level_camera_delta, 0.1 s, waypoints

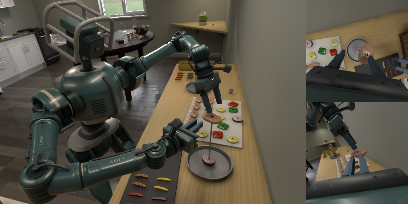R 120 421 557, 72 3 69, 69 1 -72, 14. L 207 413 658, 26 94 -24, -68 1 -73, 70. Base. Camera 704, -4 50 87, 100 9 0

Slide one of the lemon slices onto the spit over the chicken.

R551499548499501501500 L543515594497477497500 B500499500
